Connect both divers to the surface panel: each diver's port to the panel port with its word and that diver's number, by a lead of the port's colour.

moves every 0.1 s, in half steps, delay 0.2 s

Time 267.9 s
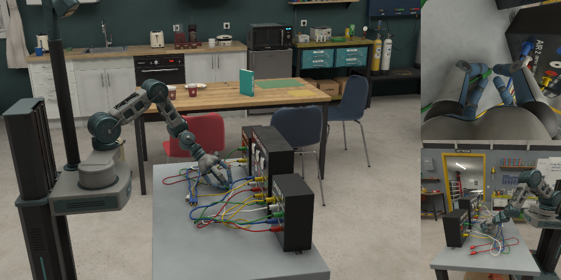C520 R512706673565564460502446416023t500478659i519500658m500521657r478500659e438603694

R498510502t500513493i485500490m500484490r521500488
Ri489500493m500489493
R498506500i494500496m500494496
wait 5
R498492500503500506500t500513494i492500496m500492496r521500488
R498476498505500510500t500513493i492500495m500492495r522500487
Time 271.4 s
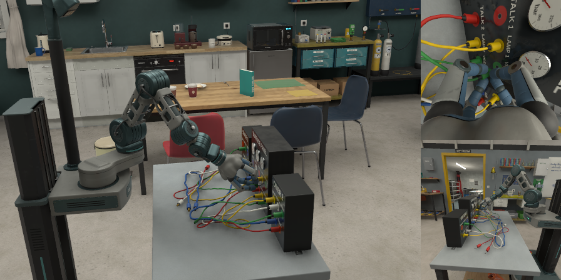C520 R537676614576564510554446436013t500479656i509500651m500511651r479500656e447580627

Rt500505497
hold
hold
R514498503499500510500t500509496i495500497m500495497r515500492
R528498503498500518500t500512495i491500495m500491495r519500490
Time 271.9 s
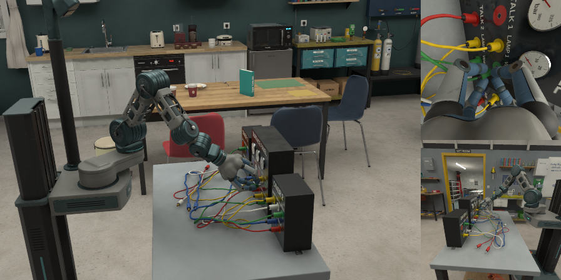C520 R537675614576564510554446436018t500478656i513500653m500515653r479500657e447580627

R528498502497500514500t500513494i489500494m500489494r522500489
R516498501499500506500t500516492i488500492m500487492r525500485
R510498501498500502500t500518490i485500490m500484490r529500482
R510498501498500502500i486500491m500486491r528500483
R510500501500500504500t500512495i495500497m500494497r520500490
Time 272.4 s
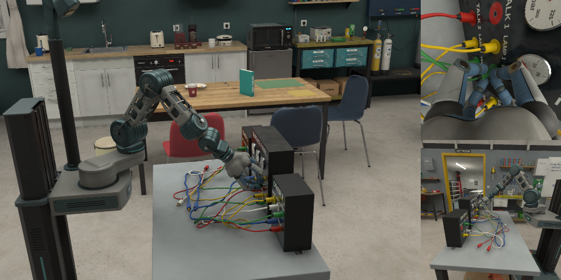C520 R542675614570571509559450436013t500479656i509500650m500511651r480500656e450580629

R512498501501500506500t500513493i492500495m500491494r523500487
Rt500516492i488500492m500487492r527500484
Rt500519489i484500489m500483488r531500480
Rt500522487i481500486m500479485r535500476
Rt500524486i478500483m500476482r538500473
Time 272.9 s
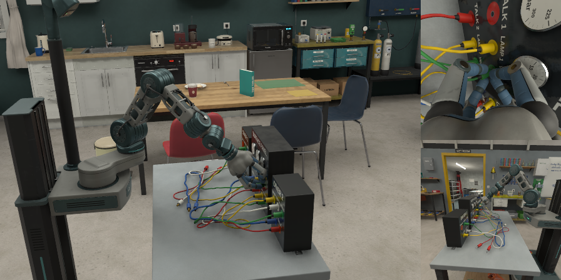C520 R543675615567574509561452437012t500479656i508500650m500510651r480500656e451580629

R508498499t500526483i475500479m500473478r541500468
R510498499499494506500t500527483i474500478m500473477r542500467
R514496499499492510500m500472477
R516498501499504506500
R514498505498518500500
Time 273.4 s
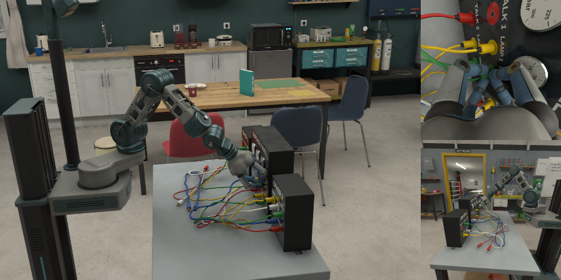C520 R544675615566575510563453438010t500480655i507500649m500510650r480500656e451580629

R514502503501512494500
R514504501503500490500t500521488i481500485m500478484r534500477
R508504497502496496500t500507497i497500498m500491495r513500494
R500500498498498504500t500499500i516500512m500503501r499500500
Rt500497500i523500517m500511504r497500500
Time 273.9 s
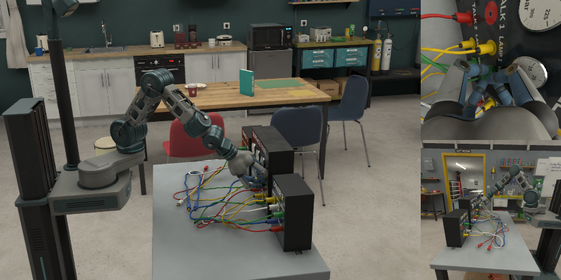C520 R544675615569572509559451436009t500480655i491500637m500508650r480500656e451581629

hold
R500498498r499500499
R500492500i512500507m500500499
R498484500500500498500i510500505
R492476499500500496500t500496502i515500511m500506506r501500502
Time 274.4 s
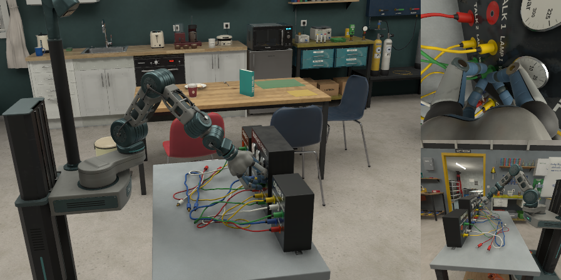C520 R544675615567574509561452437019t500476655i503500646m500515652r476500656e451580629

R476480498501500492500t500495502i512500509
R460490498503500486500i508500507r502500501
R453508494503500486500i500500502m500499502r504500500
R455522494503500488500i497500501m500496500r505500500
R472536497501500492500i495500500m500495500r505500500
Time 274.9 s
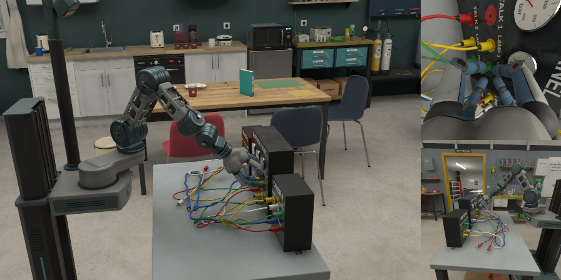C520 R539671614572569509557449436029t500472657i518500657m500520657r477500658e446578630

R486542497i495500500m500495500r505500500
R498536500i495500500m500495500r505500500
R504524500i495500500m500495500r505500500
R506512501i495500500m500495500r505500500
R508506501i495500500m500495500r505500500
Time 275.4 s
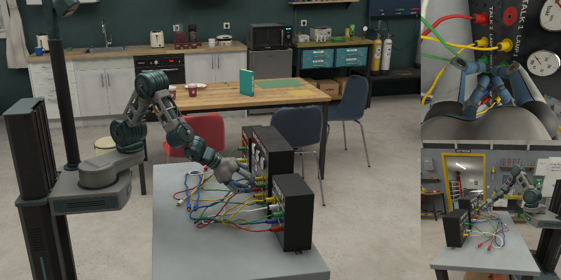C520 R533679613576564510554446436023t500472657i513500657m500515658r484500657e446581624

R508506501i495500500m500494500r505500500
R510504501i494500500m500493499r506500500
R516500503i499500499m500492498r506500499
R522498504m500491498r508500499
R526496504500496500500m500490498r509500498
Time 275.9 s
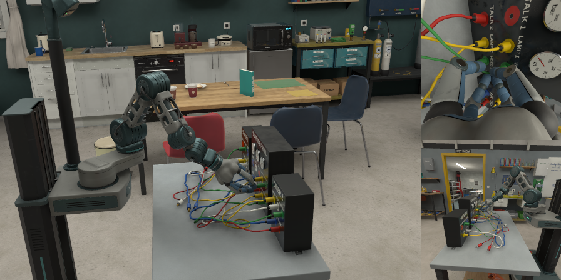C520 R534680613576564510554446436021t500472657i509500659m500511659r488500659e448582624

R533496505500490500500r509500498
R535498505500486498500t500512495i479500488m500478486r523500486
R539498507500484498500t500525488i462500473m500463470r541500468
R539496511500496496500t500533481i452500457m500453453r551500450
R539494513500510496500t500524485
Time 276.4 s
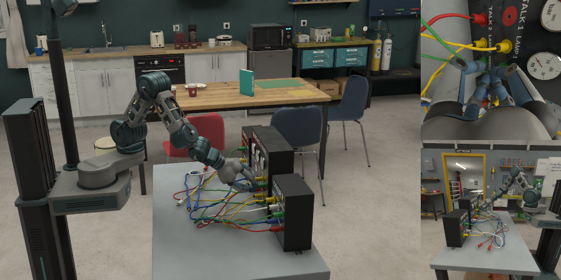C520 R536679613574565514558447439016t500472657i511500658m500507659r489500661e449582623

R538494517497524494500t500515490i452500457m500452454r550500452
R538498517497530494500t500514491
R537502515499516494500
R537504511500496496500
R535504505500486496500
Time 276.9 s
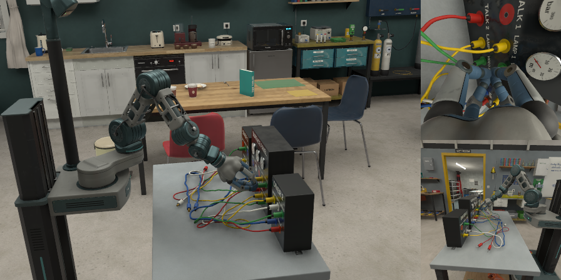C520 R536679614575566507553447434000t500489649i510500657m500507658r491500660e448581628

R533502505500486496500
R531500505
R531500507500496496500
hold
hold
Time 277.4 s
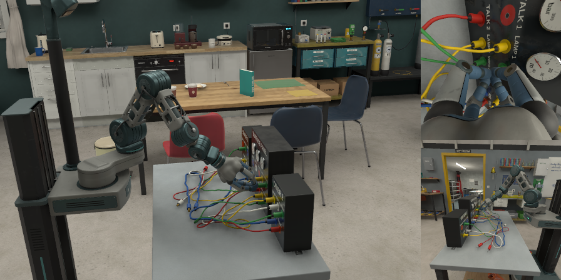C520 R536679614575566509555447435000t500489649i510500657m500507659r491500660e449581626

R518500504i453500458m500453455r549500453
R506500501t500507496i465500472m500465470r537500468
R500500500t500494504i493500492m500495491r507500489
R496498500t500484508i515500499m500518498r484500497
R490492499t500482508i519500500m500522499r481500498
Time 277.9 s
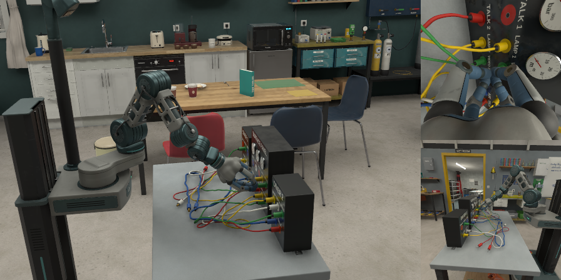C520 R535679613576565509554446436000t500489649i510500658m500507658r491500660e448581625

R480484498500500502500t500482507i518500502r482500500
R468474505499498516500t500487504i510500501m500510501r490500501
R459468516499498530500t500492503r497500501
R450466549497494538500t500501500
R447468583496486541500t500505498
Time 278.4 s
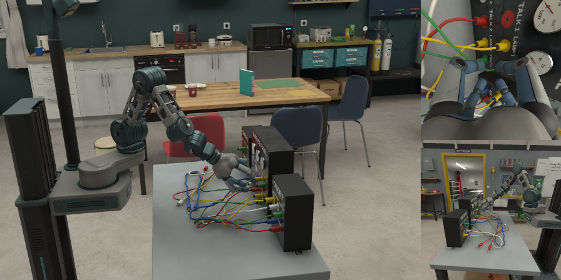C520 R530675614571570510559449437042t500467659i528500657m500528657r472500657e444577627

R451480609495476535500
R462492618494470527500t500503499
R471502623496466518500e482502548
R477506627497464510500
R477512627499462506500
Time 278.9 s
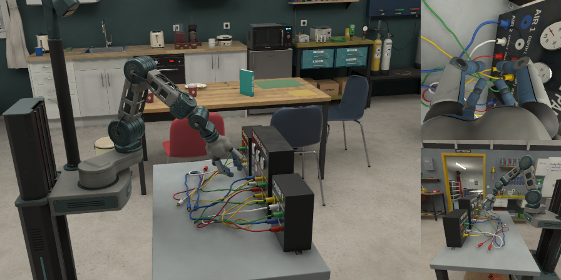C520 R517670639546587517581467452038t500471657i528500657m500528657r472500658e434570643

R483516622500462502500
R487522622502462500500
R487526624502462498500
R489528621503462494500
R491532621507464491500
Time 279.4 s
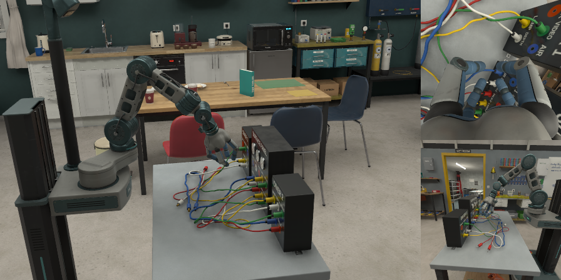C520 R512674672535589530594469483038t500472658i528500657m500528657r472500658e433572653

R493538619509466489500
R492544615511470487500
R493548603513476487500
R497550585515484487500e539542527
R499550556517490488500e533546515
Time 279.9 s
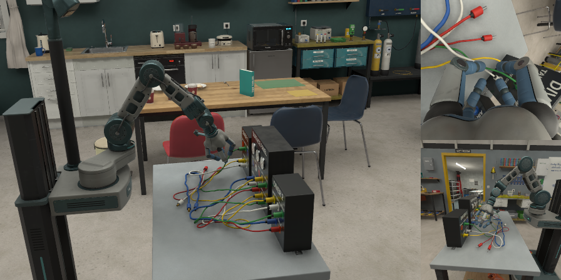C520 R510684704531584545592461509038t500472658i529500657m500528657r472500658e441578661

R499546532515496493500m500499501e534538503
R499530512510500495500
R496520504
Rr496500502
Rr494500503
